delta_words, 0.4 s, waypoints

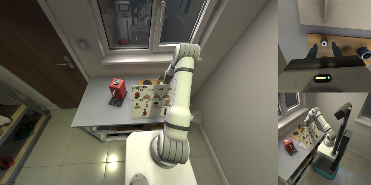R 254 749 608, 0 100 0, -97 0 -23, 50. Base. Camera 1600, 0 78 62, 100 0 0

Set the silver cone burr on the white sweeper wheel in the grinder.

R right 2 down 25 near 1 tipaway 0 B500500500
